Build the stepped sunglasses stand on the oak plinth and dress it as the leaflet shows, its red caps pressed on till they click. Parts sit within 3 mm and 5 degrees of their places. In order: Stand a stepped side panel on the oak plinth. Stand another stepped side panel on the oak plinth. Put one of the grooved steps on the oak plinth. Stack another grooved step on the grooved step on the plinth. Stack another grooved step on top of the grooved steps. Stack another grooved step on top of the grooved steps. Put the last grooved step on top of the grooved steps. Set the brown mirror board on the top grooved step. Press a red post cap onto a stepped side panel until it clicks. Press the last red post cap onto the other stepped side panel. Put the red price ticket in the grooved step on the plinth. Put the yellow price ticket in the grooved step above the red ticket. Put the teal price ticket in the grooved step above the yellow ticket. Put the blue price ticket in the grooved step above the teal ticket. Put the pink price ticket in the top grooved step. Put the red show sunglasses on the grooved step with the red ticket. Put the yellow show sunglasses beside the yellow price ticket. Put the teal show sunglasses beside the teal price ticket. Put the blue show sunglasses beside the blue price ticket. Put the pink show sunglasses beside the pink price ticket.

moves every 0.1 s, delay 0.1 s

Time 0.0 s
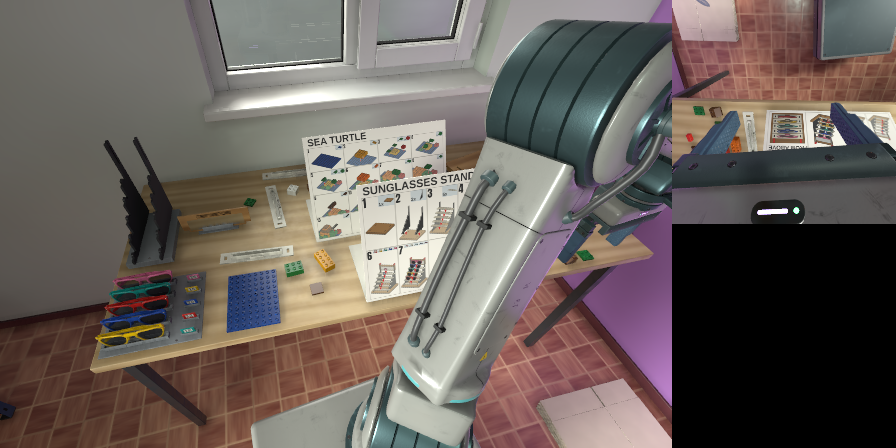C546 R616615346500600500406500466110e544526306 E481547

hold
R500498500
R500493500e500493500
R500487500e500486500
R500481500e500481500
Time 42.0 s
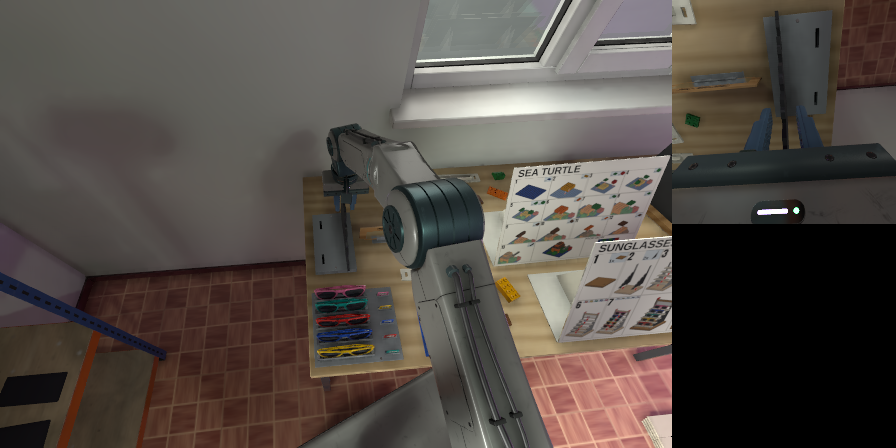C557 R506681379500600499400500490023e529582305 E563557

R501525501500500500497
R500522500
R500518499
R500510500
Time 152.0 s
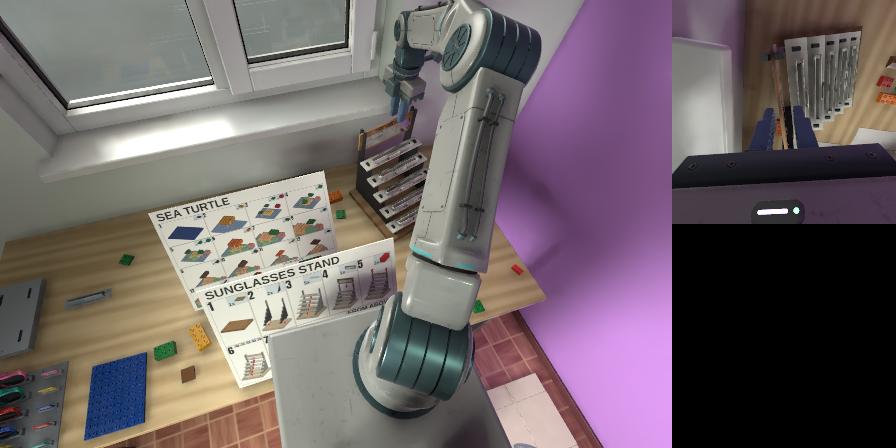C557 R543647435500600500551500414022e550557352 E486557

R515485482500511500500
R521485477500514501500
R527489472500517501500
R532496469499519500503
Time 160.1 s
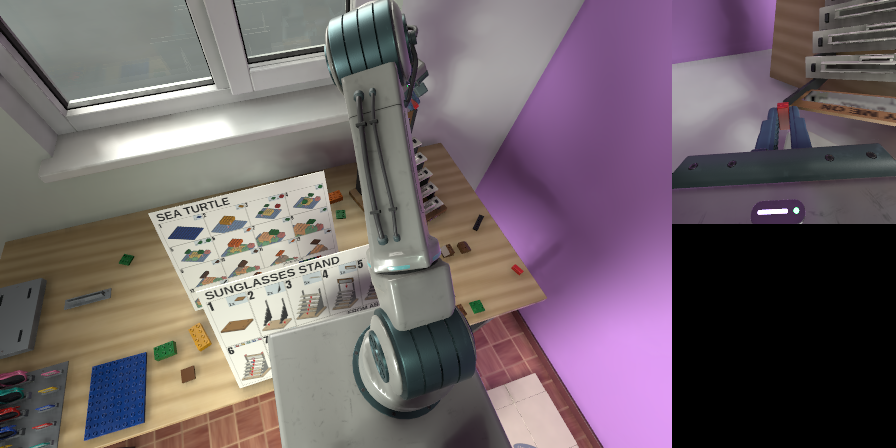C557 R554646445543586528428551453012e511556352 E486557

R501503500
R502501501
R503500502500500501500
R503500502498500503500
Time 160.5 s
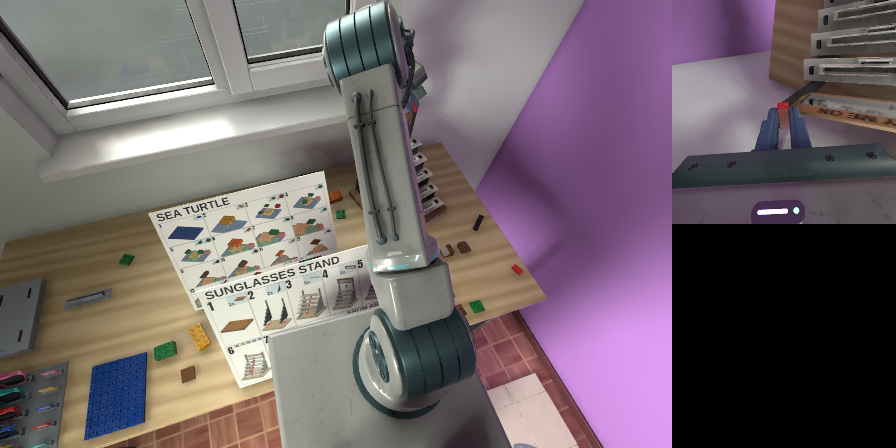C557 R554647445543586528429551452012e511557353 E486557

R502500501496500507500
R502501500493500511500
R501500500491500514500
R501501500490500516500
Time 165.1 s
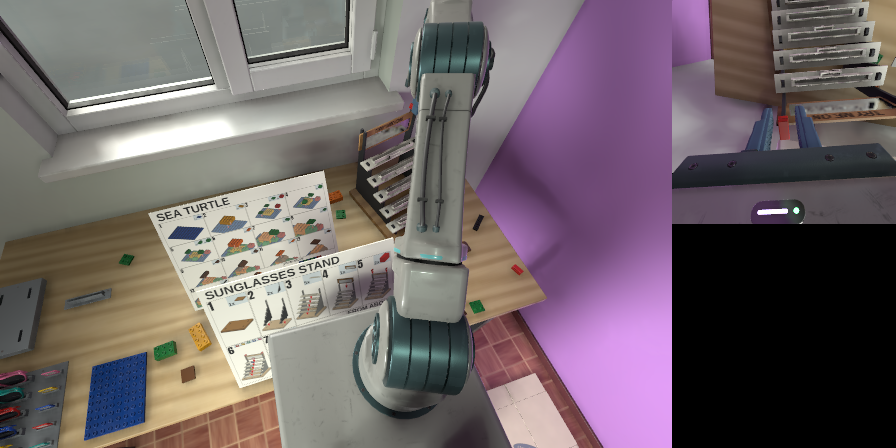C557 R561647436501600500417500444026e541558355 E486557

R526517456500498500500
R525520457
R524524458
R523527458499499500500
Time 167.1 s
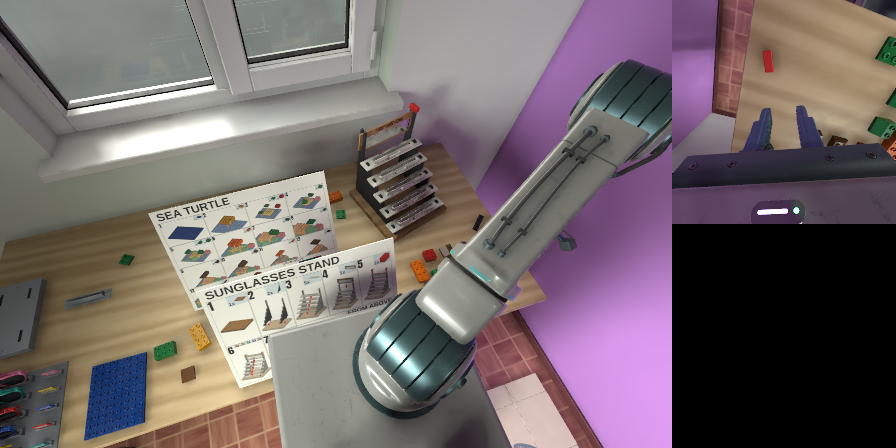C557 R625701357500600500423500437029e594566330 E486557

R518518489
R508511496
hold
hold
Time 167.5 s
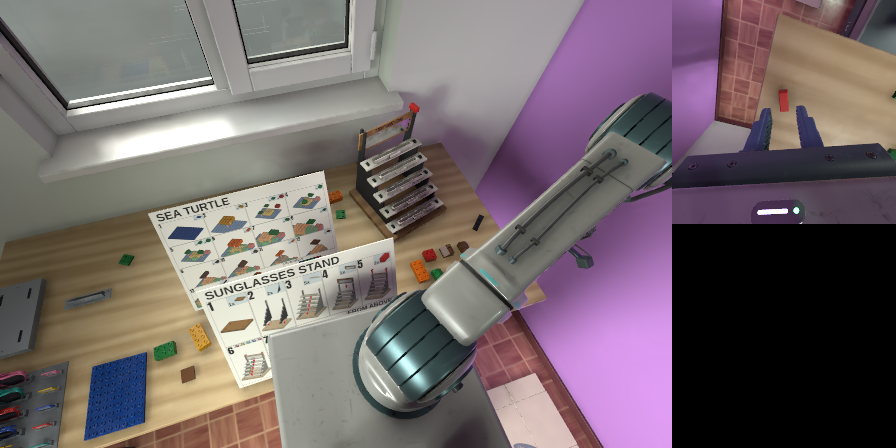C557 R632707353500600500423500437029e598571328 E486557

hold
R500512499
R500523498
R500525499
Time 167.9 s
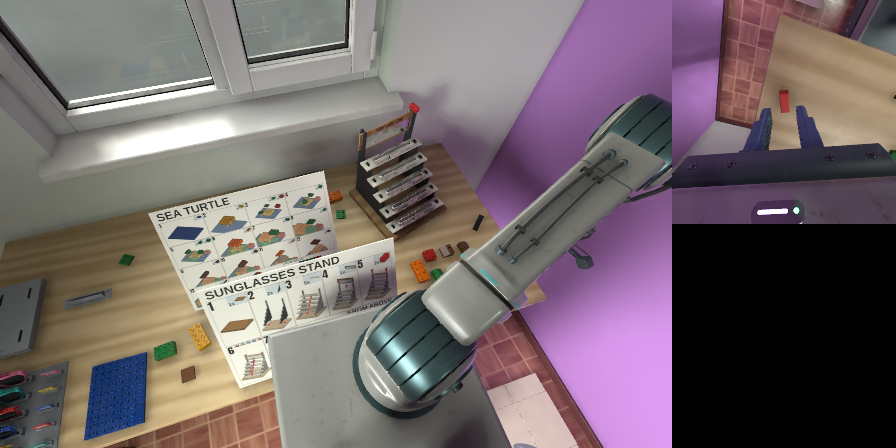C557 R633710353500600500423500437029e600575329 E486557

R500519500
R500510500
hold
hold
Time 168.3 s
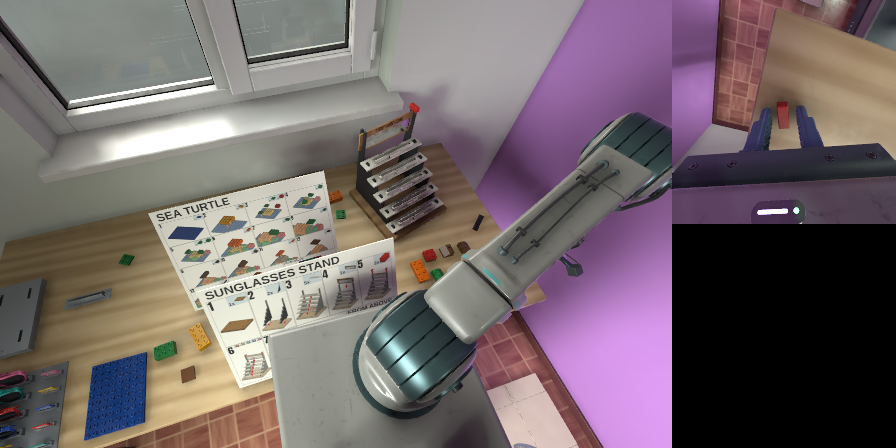C557 R632717352500600500423500437029e601579330 E486557

R500500500500500500471
hold
hold
hold
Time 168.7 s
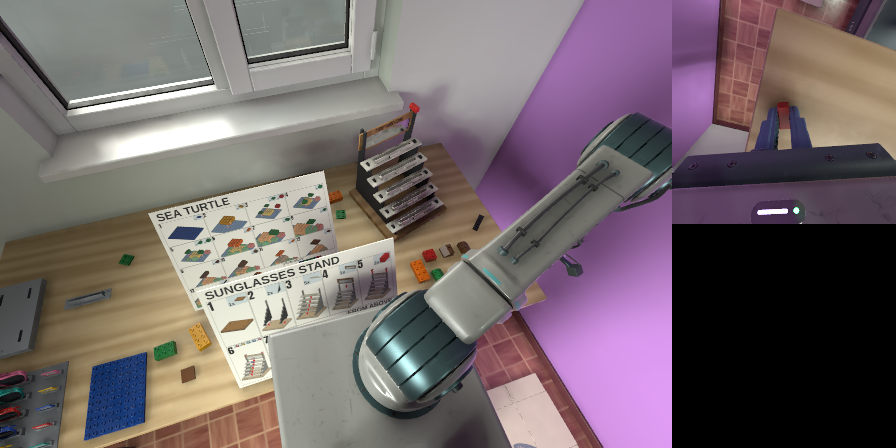C557 R633717353500600500423500437012e601579330 E486557

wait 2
R499484500
R498467501e488472498
R491456505501501499500
R481454509501501498500
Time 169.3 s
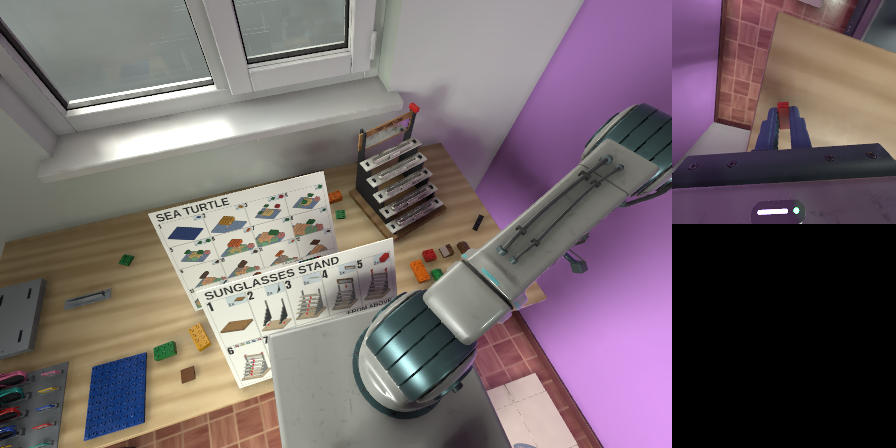C557 R632708353500600501422501437012e597569329 E486557

R472457515502501497500
R466462519503501496500
R462467521503501496500
R459470522503501496500
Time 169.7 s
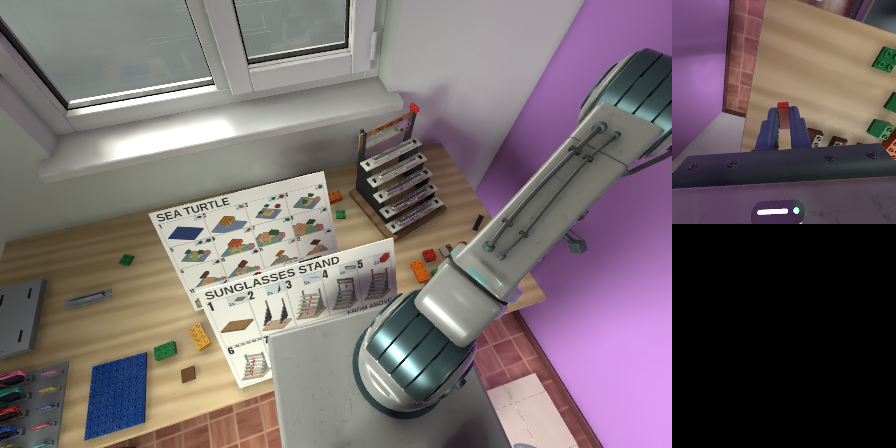C557 R619690360506600505422507438012e581553331 E486557

R458472523503501496500
R459472524504501496500
R459472525504500496500
R460472525503501495500
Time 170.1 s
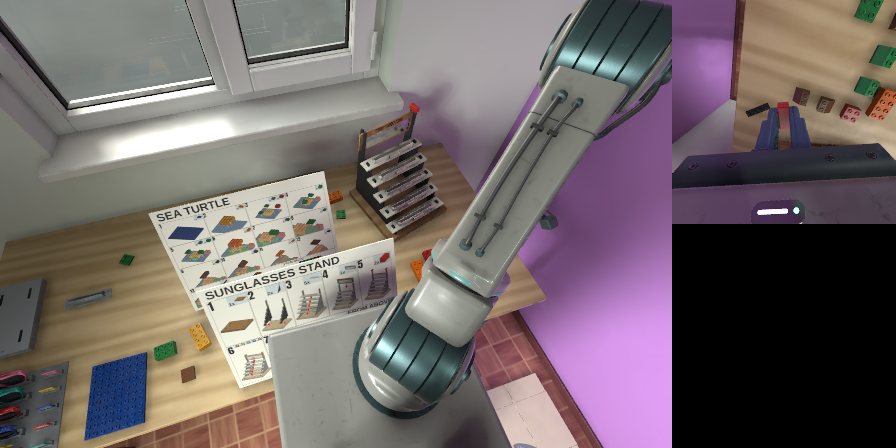C557 R601678369512599510421516440012e562542333 E486557

R459472525503501495500
R460472526503501495500
R461471525503501496500
R460471526503501496500
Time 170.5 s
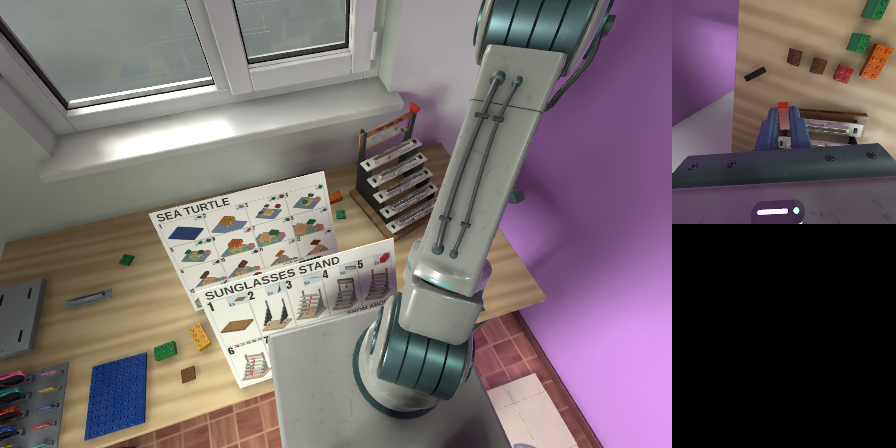C557 R584666380519597514422524442012e540535333 E486557

R460472527503501495500
R460473527503501495500
R459475527503501495500e452499493
R458477527503500495500e454502493
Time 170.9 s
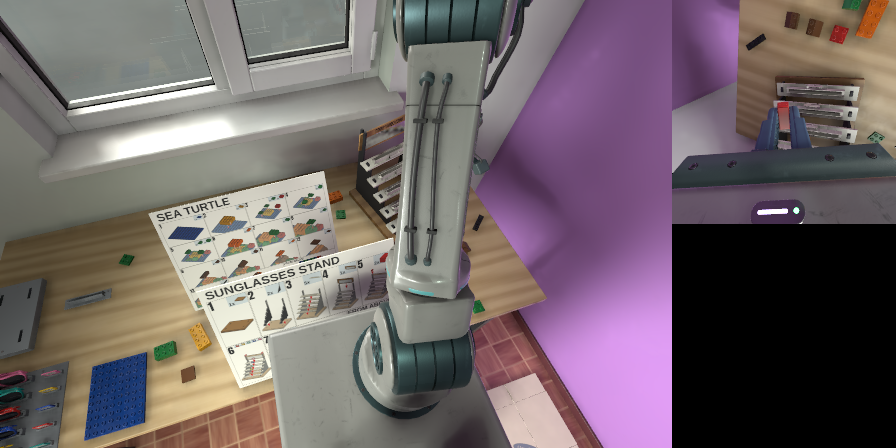C557 R567653391526595519423532445012e520532329 E486557

R456480529504500495500e457504494
R456483528504501495500
R457486527503501496500
R459490525503501496500
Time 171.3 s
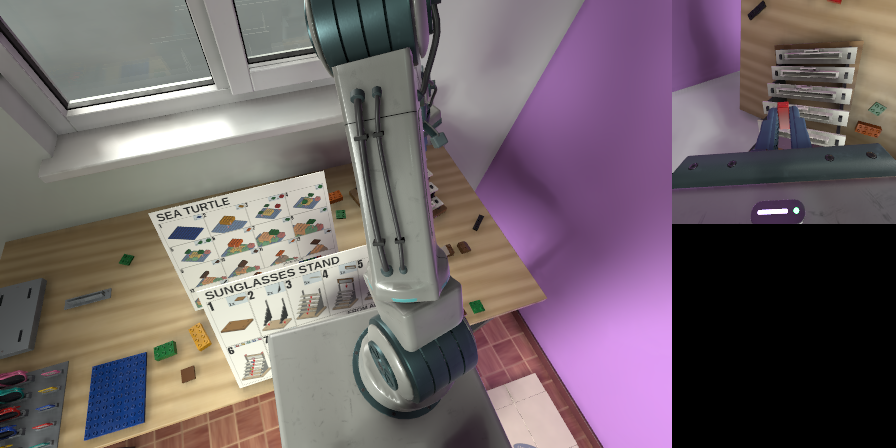C557 R547645403533592523425540447012e502535327 E486557

R467494520502501496500
R475497515502500497500
R480498512502500498500
R482498511
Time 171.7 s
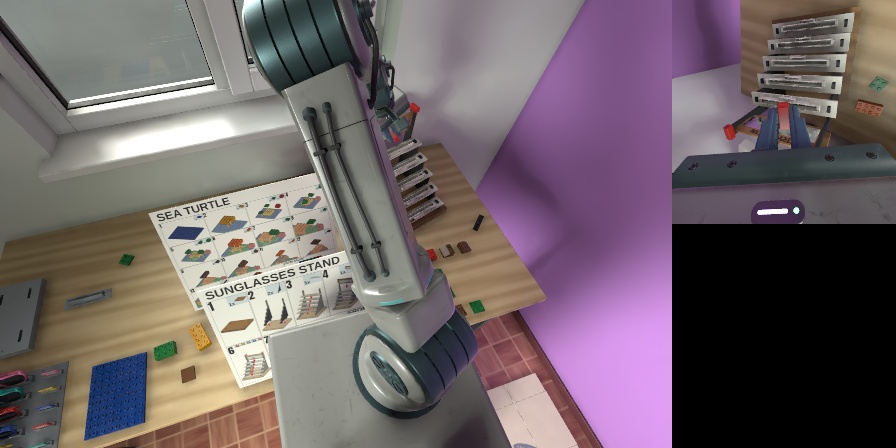C557 R533642412538589526427546450012e492539327 E486557

R482499511501500498500
R483500511
R482500510501500498500
R482500510501501498500
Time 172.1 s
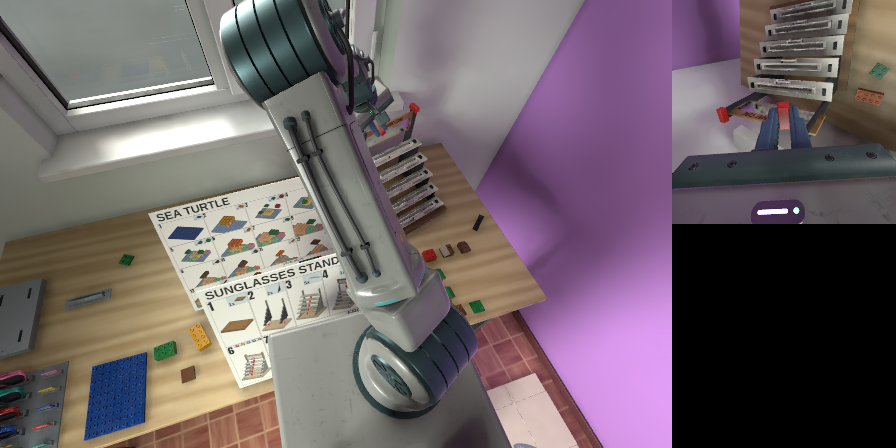C557 R526642416540588527428548450012e487542328 E486557

R482500510502501498500
R483502510
R488507507501500499500
R492511505
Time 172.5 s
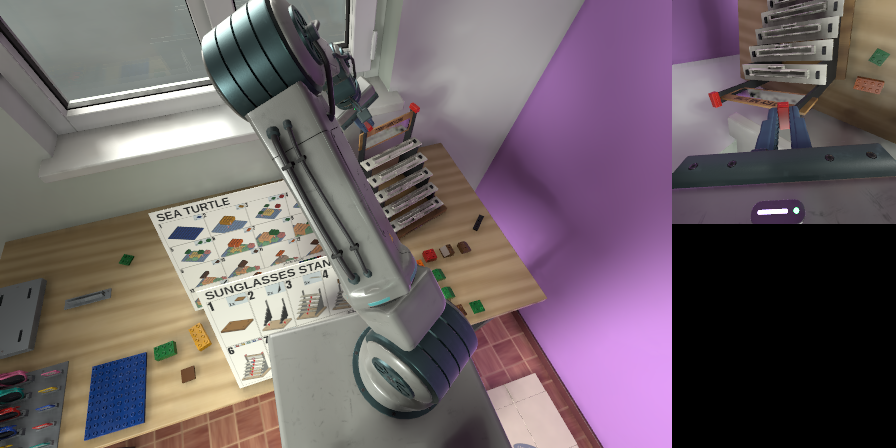C557 R519643420542586528428551452012e482547330 E486557

R496508503
hold
hold
R499502500
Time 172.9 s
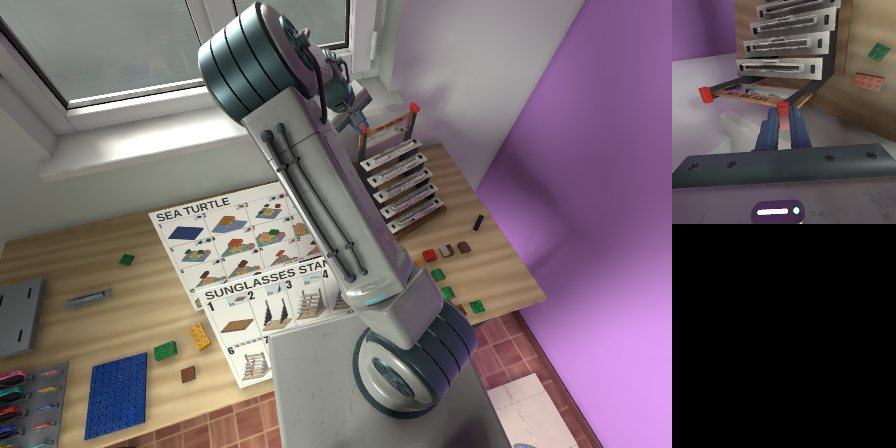C557 R517646421543586529429551452012e481548330 E486557

R499505500
R499505500500500499500
R500503500
R502501501
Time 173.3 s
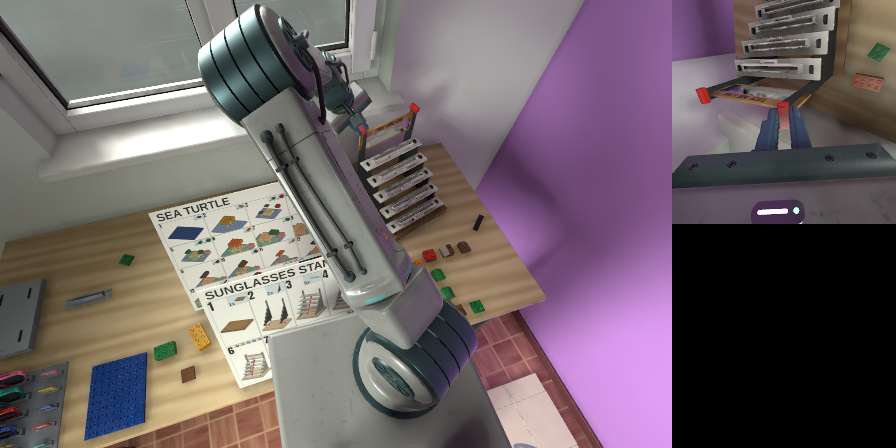C557 R517647421543586528429552452012e480550331 E486557

R504500502499500501500
R503501502498500504500
R502501502496500507500
R502500501493500511500
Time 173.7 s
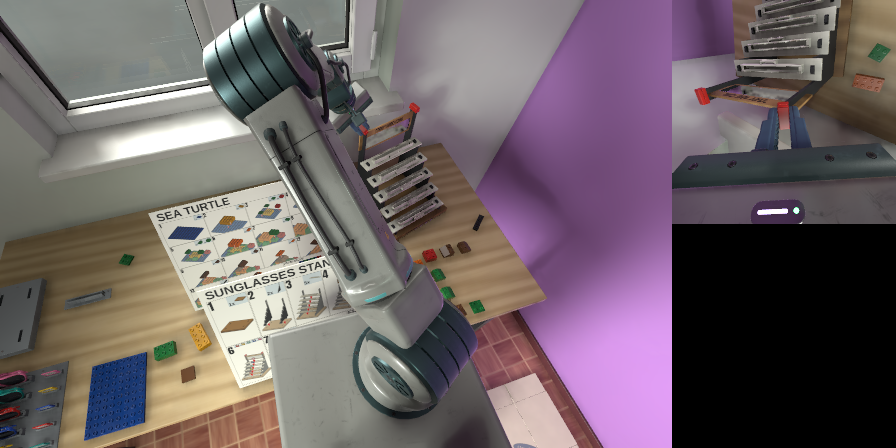C557 R518648422540588527427548451012e485548333 E486557

R502500500491500514500
R501501500490500516500
R500501500490500516500e531499515
R500501500490500515500
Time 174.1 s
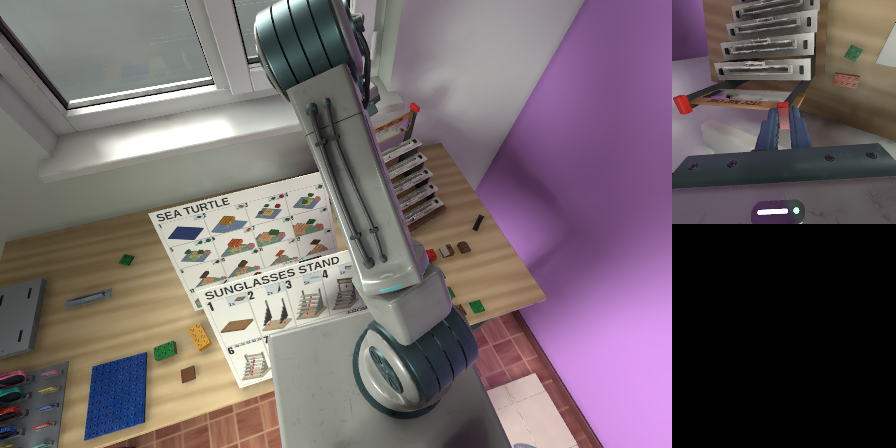C557 R518648422519597512419522446012e499546339 E486557

R499502500490500515500
R499502500492500512500
R500503500495500508500
R499503499498500504500
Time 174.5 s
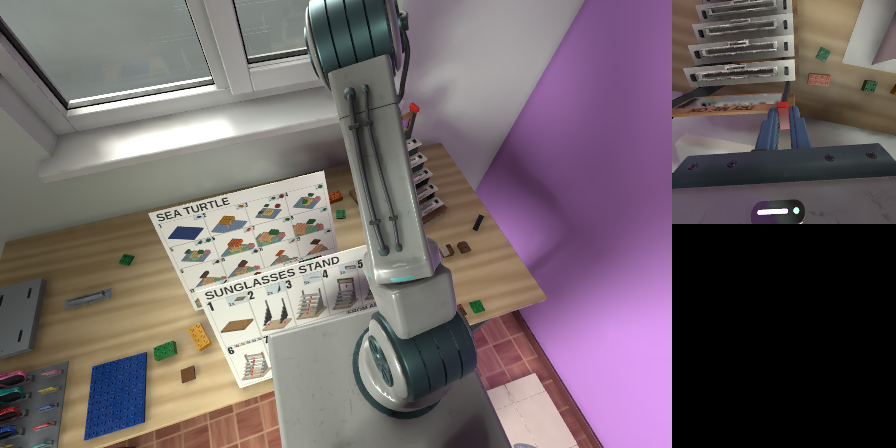C557 R518649422503600501417503444012e508548345 E486557

R499503499
hold
R500503500499500500500
hold
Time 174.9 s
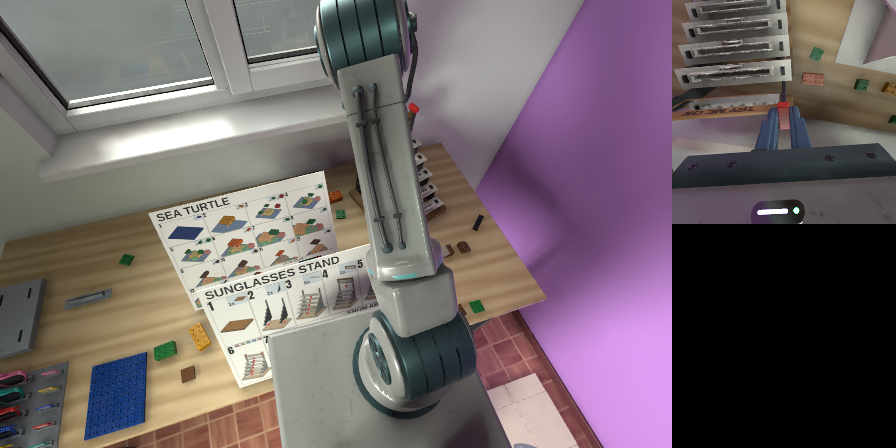C557 R518649422500600500417500444012e509548345 E486557

hold
R500507499
R500510499
R500513499
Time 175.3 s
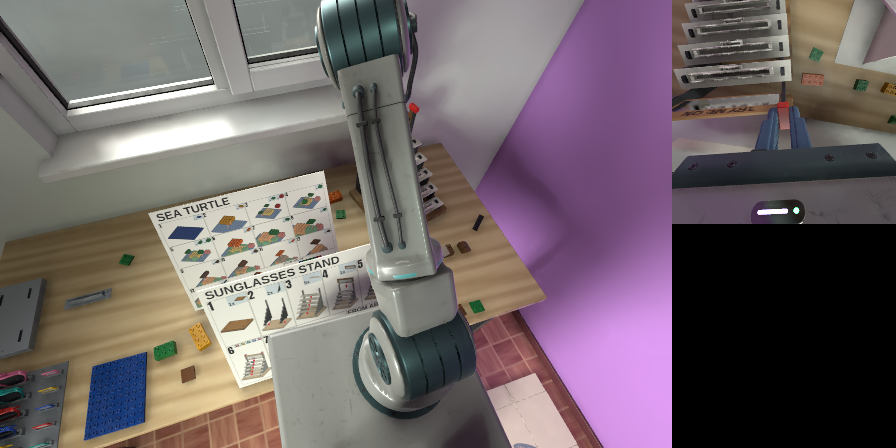C557 R518649422500600500417500444012e509548346 E486557

R500514500
hold
hold
R500511499
R500508499
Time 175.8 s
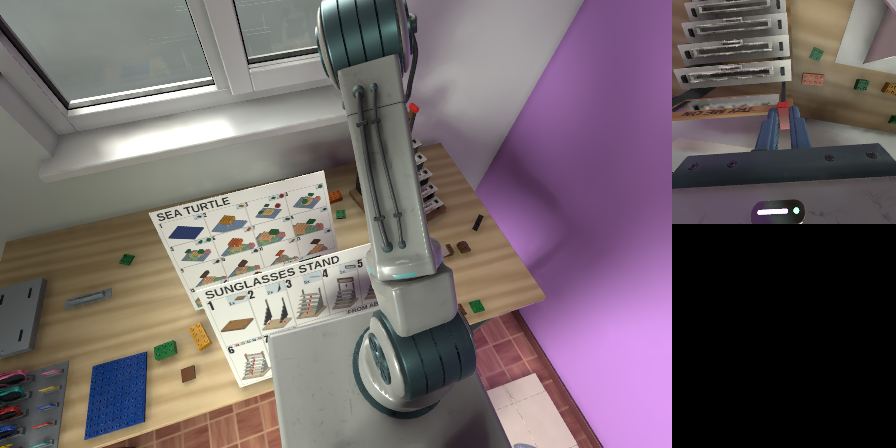C557 R518649422500600500417500444012e509548346 E486557

R500505500
R500503500
R500502500
hold
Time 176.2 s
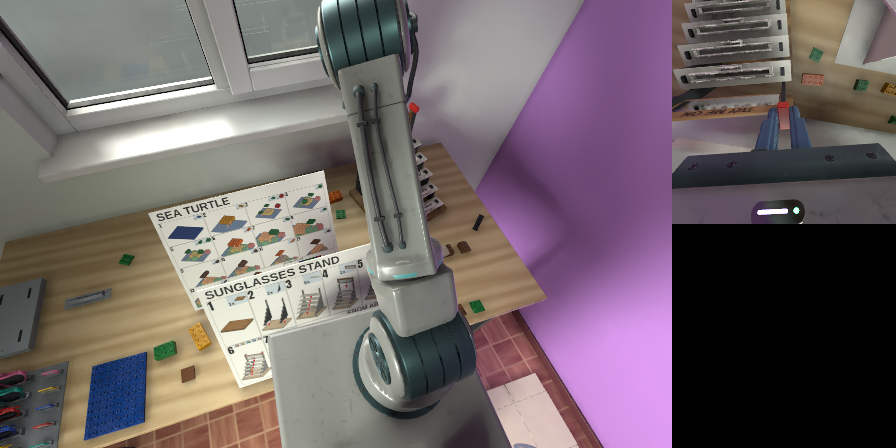C557 R518649422500600500417500444012e509548345 E486557

hold
R500500499
R500497499
R500497500
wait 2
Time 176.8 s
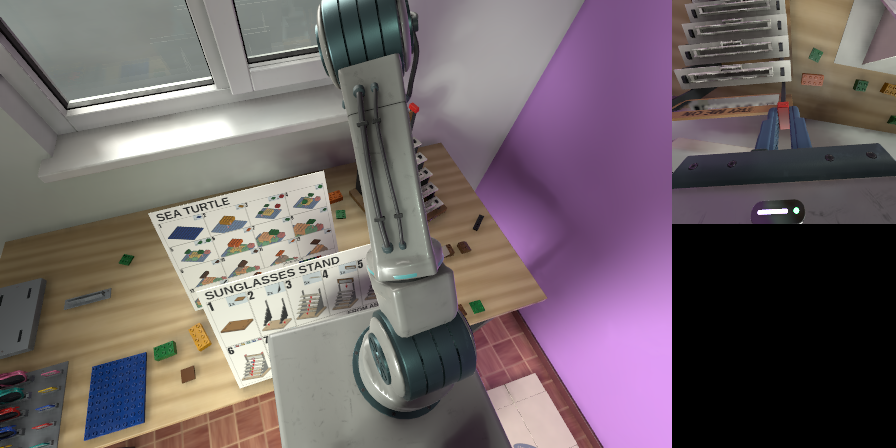C557 R518648422500600500417500444012e509547345 E486557

R500501500
R500502500500500500514
hold
hold
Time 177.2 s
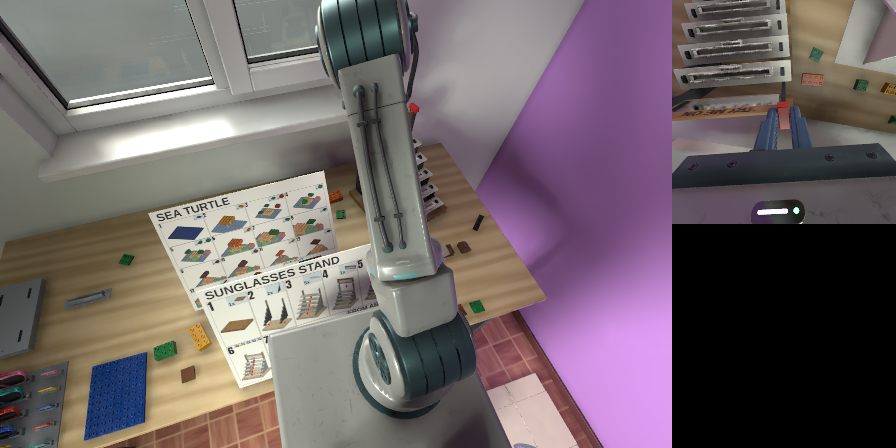C557 R518649422500600500417500444026e509548345 E486557

hold
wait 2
R498492500
R495484500
R490484500
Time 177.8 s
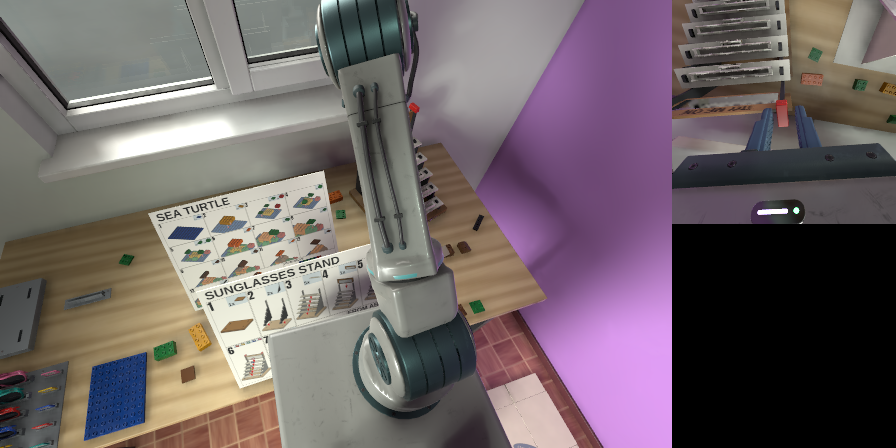C557 R517646422500600500417500444026e509546344 E486557

R485491500500499500503
R482495500500498500500
R479496499500498500500
R472500498500497500500
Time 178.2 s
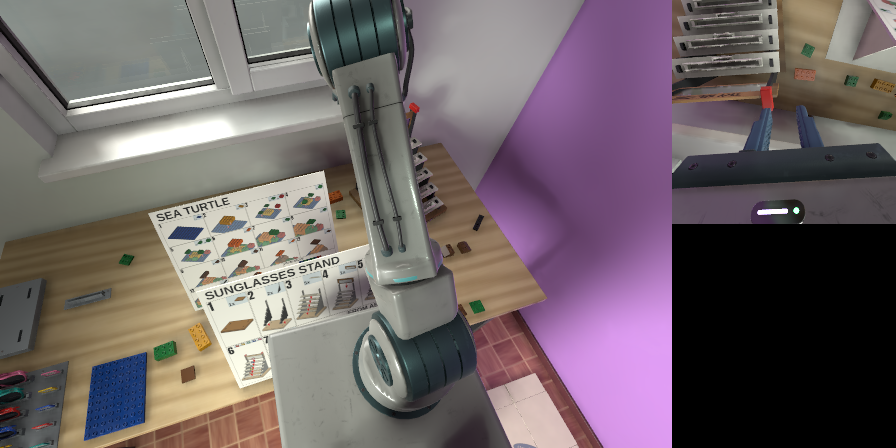C557 R508642421500600500418500442029e506546342 E486557

R466504497500497500500
R468507497500497500500
R475507497
R486504498
